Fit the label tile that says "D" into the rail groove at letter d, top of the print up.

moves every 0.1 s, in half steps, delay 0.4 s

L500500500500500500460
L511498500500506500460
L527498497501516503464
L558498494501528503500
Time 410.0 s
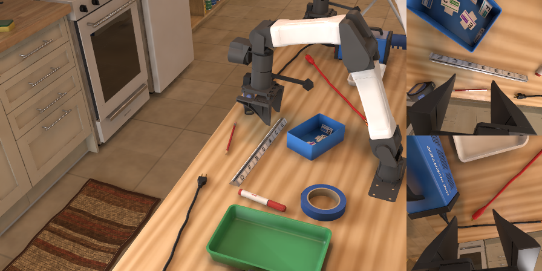C535 R605692672499600498452498412075 L537693542501600502454502411075

L591498489500540500500
L612496490502548501500
L618504492502552501500
L614520491503550499500
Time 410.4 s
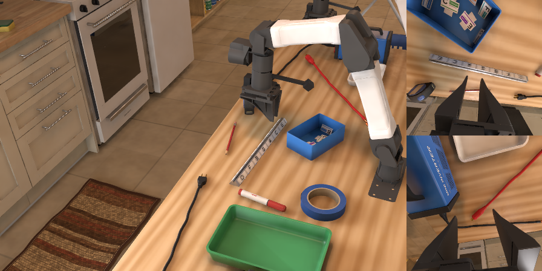C535 R605692672499600498452498412075 L539694542502600501452502412028

L605536494501544496500
L584540497503536497500
L559532501504526500500
L535522504506518502500
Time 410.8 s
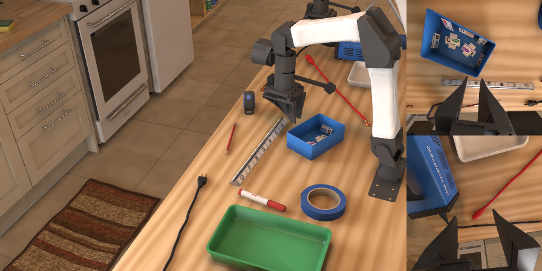C535 R605692672499600498452498412075 L554695540505600499438502422028

L518512509
L509506510509508503500
hold
hold
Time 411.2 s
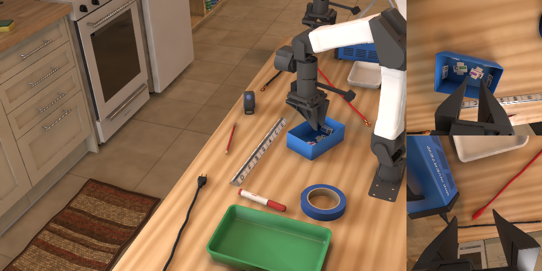C535 R605692672499600498452498412075 L570700537510599494424504435028

hold
hold
hold
hold
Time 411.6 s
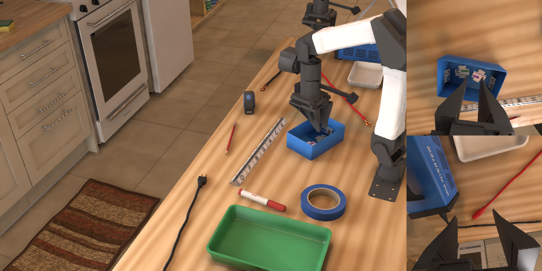C535 R605692672499600498452498412075 L572702538510599494422504438028

L501524509505504504500
L501550509
L502572507
L500584504
L499580502502502501500
L498572499500500500500
L499558497497500497500
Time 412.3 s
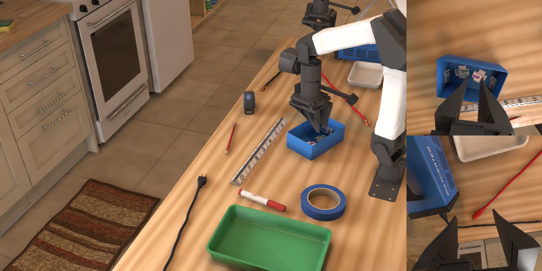C535 R605692672499600498452498412075 L572703538510599494422504438028

L499542497
L500522500502500501500
L502506501505500504500
L506498496507500505500
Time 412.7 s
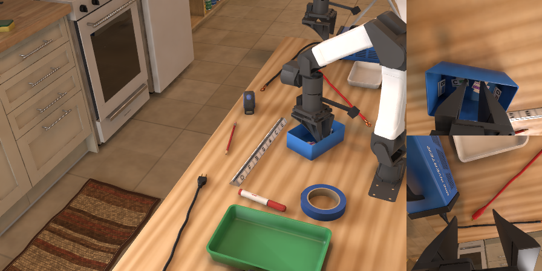C535 R605692672499600498452498412075 L574713536511599493421504438028

L507492494
L507490492506500507500
L507490492
L507494492
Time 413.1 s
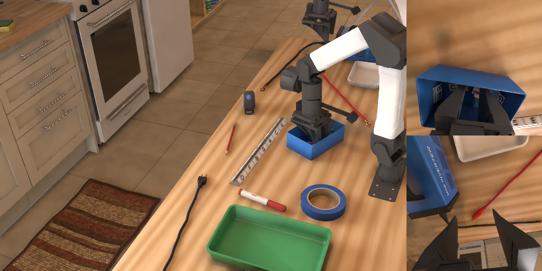C535 R605692672499600498452498412075 L574717536511599493422504438028

hold
L500500504
L495502513502502501521
L494502515
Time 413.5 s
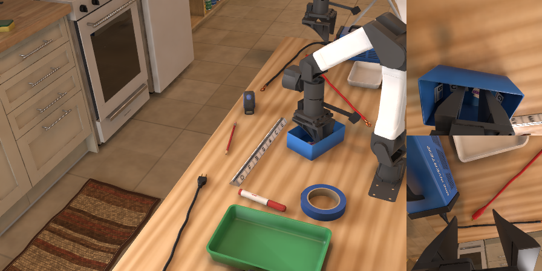C535 R605692672499600498452498412075 L575716535509599495422504438028

hold
hold
L493502512
L496500505502500501500
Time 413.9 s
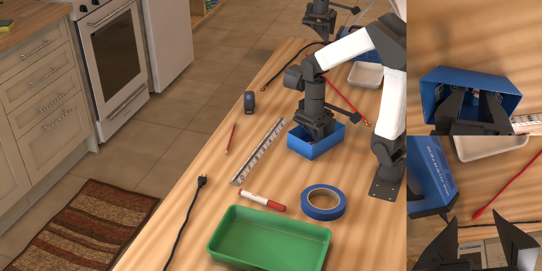C535 R605692672499600498452498412075 L575715535509599495421504438028

L499498497502498501500
L502498494
L503498492
L505498491
hold
L505498491
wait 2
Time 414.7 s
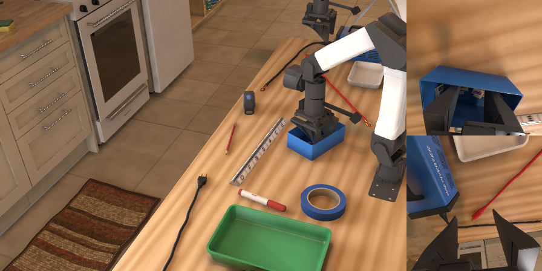C535 R605692672499600498452498412075 L575716535509599495422504438049

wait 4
L502498494503498503497
hold
hold
L501498496504498501497
hold
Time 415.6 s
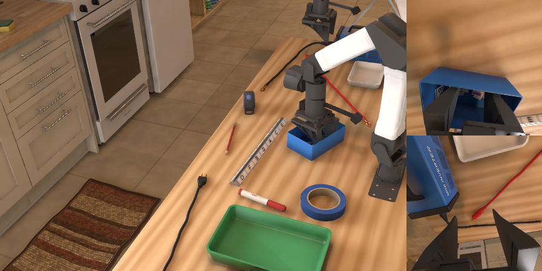C535 R605692672499600498452498412075 L575716535509599495422504438049

L501498498504498501497
L501498498
L501498498504500501497
hold
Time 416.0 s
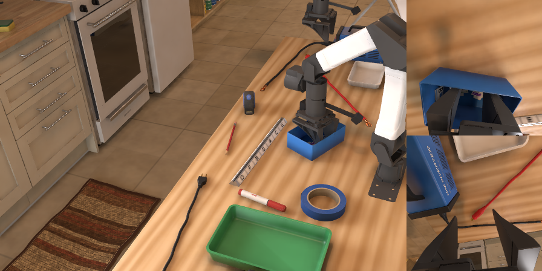C535 R605692672499600498452498412075 L576716534509599495422504438043

hold
hold
hold
L493494506503500503500
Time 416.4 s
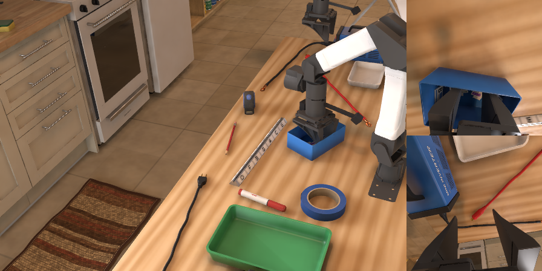C535 R605692672499600498452498412075 L576716534509599495422504438040

L491488514
L498476512498502493500
L505458510495502485500
L505428508495498483500
L505406504497496486500
L492394497493498489500
L472398494490502492500
L450422490491500495500
L436458487491498495500
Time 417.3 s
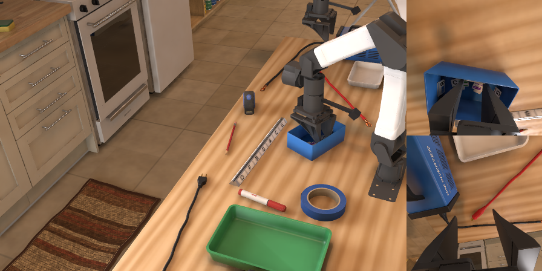C535 R605692672499600498452498412075 L574713536509599495422504438040

L428488482492494493500
L417502482496492494500
L390508485501488496500
L371512487507486498500
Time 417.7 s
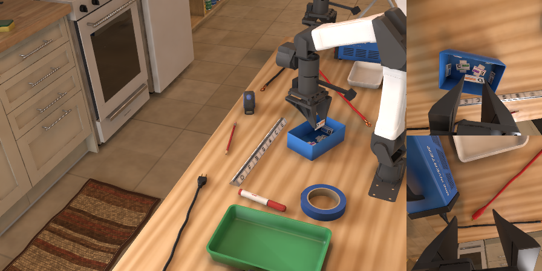C535 R605692672499600498452498412075 L571699538510599496422505437040

L373516479507486498500
L391520473507488498500
L415520471506492496500
L422520474505492498500
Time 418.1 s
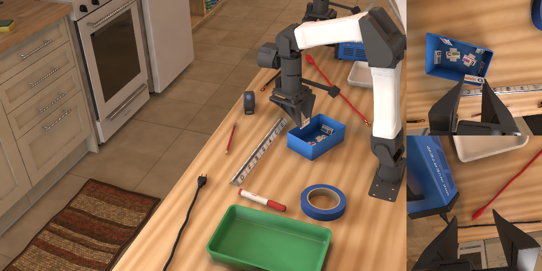C535 R605692672499600498452498412075 L558696537512599496427506432040

L409528462505490498500
L396536447505488498500
L394548429505486498500
L404554420505486498500
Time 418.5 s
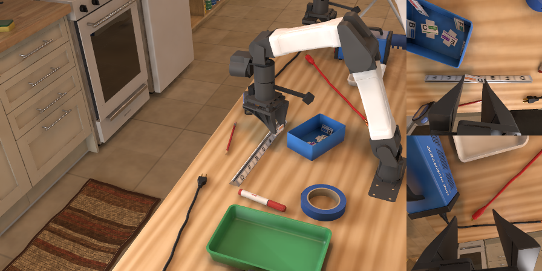C535 R605692672499600498452498412075 L539698534510600499434506425040

L425554421504488495500
L438548432505490498500
L446540444504492500500
L453534453504494500500
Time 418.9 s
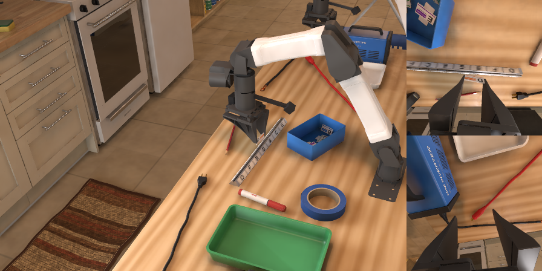C535 R605692672499600498452498412075 L526701529508600502438506421040

L462528465
L472524477504498500500
L484520486
L490518492
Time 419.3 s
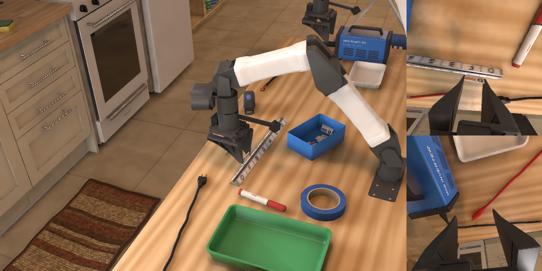C535 R605692672499600498452498412075 L514708515508600503447507416040

hold
hold
hold
L492512499
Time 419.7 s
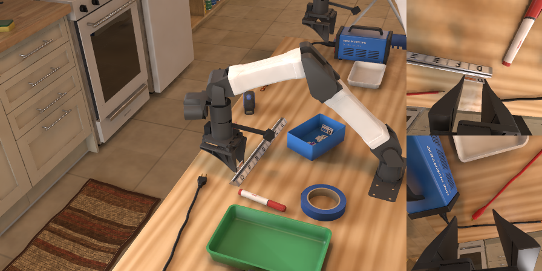C535 R605692672499600498452498412075 L510710510507600503449506414040

hold
hold
hold
hold
hold
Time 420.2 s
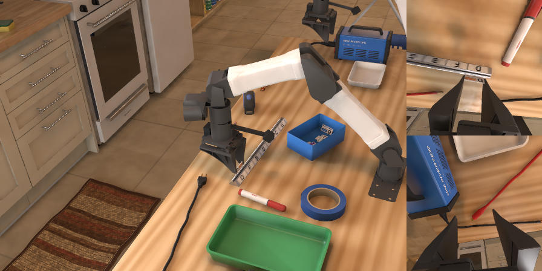C535 R605692672499600498452498412075 L510711509507600503449507414040

L496522494501498496500
L495530490
L495532485499496497500
L495532483
L495532485500496496500
L497532490
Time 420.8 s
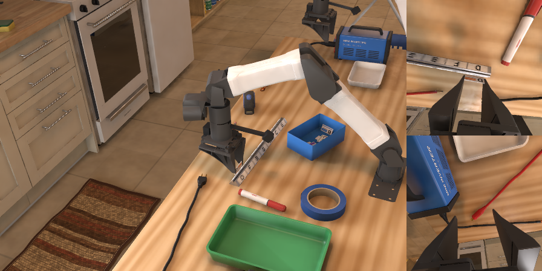C535 R605692672499600498452498412075 L509711509507600503449506414040

L498534493
L502534494500498494500
L513528494500498489500
L526526493500498483500
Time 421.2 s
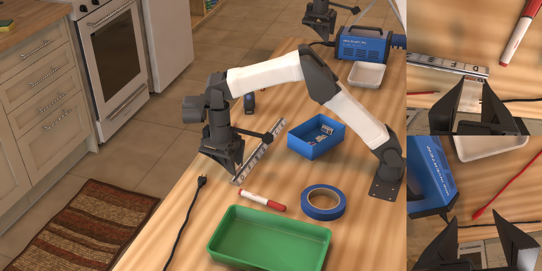C535 R605692672499600498452498412075 L509712508507600503450506413040

L533524491499498478500
L536524488498498476500
L539524487498498476500
L539524487498498476500
L539524487498498476500
L534528489
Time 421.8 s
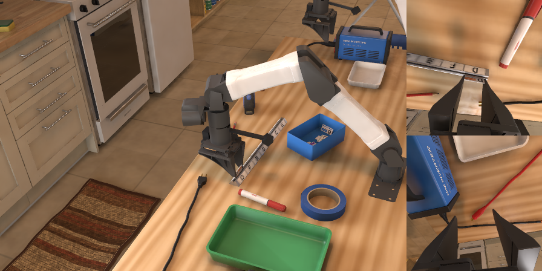C535 R605692672499600498452498412075 L509713508508600503451507413040

L516536497499500485500
L496544505500502496500
L491546507501502498500
L490548509
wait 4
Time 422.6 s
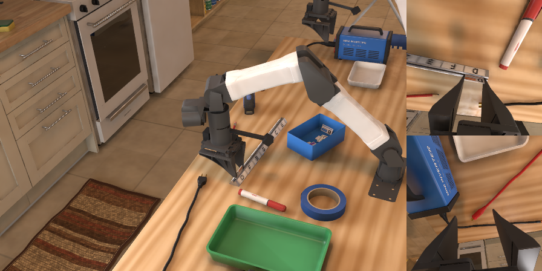C535 R605692672499600498452498412075 L510713508509600503450507413040

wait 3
L497520503
L498506499500500500515
L500504500
hold
hold
L500502500
L504496495500502494500
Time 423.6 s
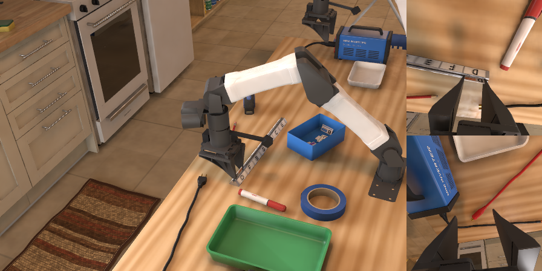C535 R605692672499600498452498412075 L509714508509600503450507414042

L509480493501502492500
L516442491505502498500
L523408489510504508500
L526394486515502518500
L525382484517502530500
L527388484515502529500
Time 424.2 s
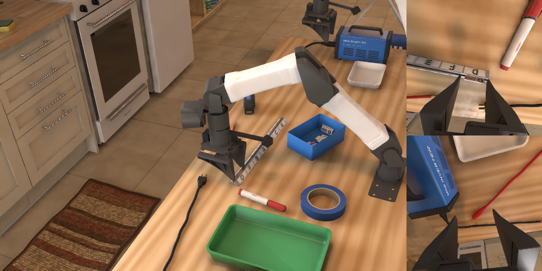C535 R605692672499600498452498412075 L509713508510599503451508413055

L525416490511502523500
L516454497
hold
L504496501
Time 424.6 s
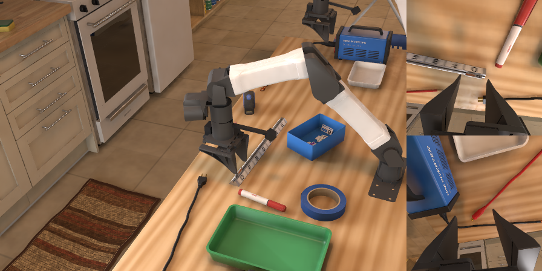C535 R605692672499600498452498412075 L512705506506600506450508414055

L502494501505502504500
hold
hold
hold
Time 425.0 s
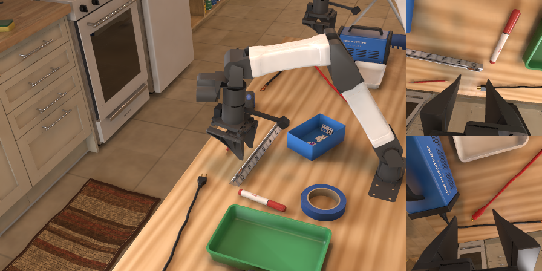C535 R605692672499600498452498412075 L515694504497600509450506414055

hold
hold
hold
hold
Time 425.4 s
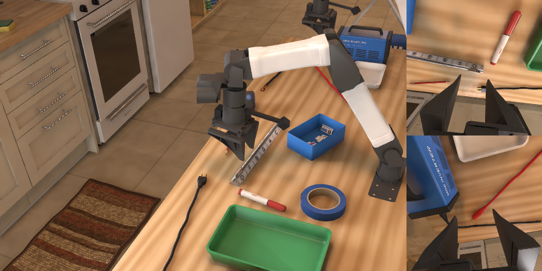C535 R605692672499600498452498412075 L516695505498600509449507414055

hold
hold
hold
hold
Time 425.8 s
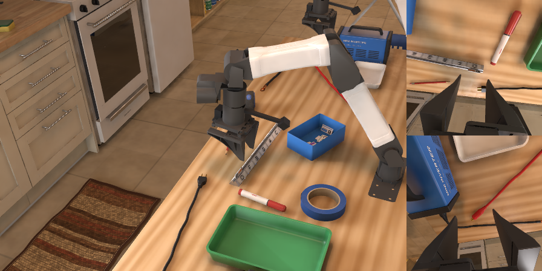C535 R605692672499600498452498412075 L516695505498600509449507414055

hold
hold
hold
hold
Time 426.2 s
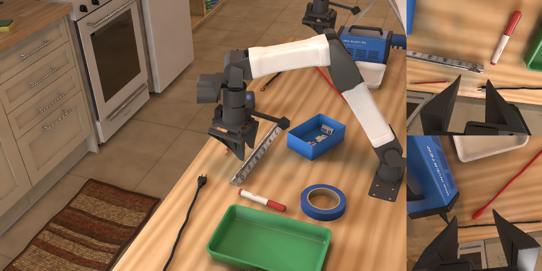C535 R605692672499600498452498412075 L516695505498600509449507414055

done
